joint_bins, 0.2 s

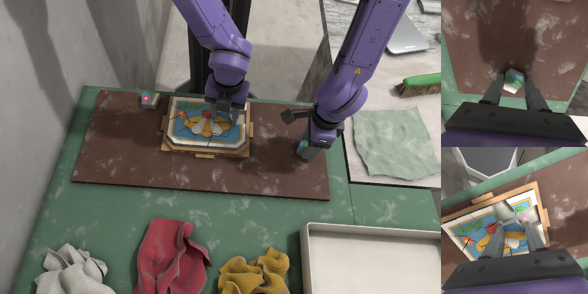R joints 119 -16 36 92 -33 -42 90, 417 47 58, 0 1 -100, 16 99 1, 43. L joints 124 8 2 103 -10 -25 102, 475 267 39, 0 0 -100, -100 9 0, 47. Torso joints 731. Camera 859 32 704, -48 1 -88, -6 100 5

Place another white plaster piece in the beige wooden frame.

127 128 129 127 129 125 128 158 128 128 128 128 128 128 128 89 128
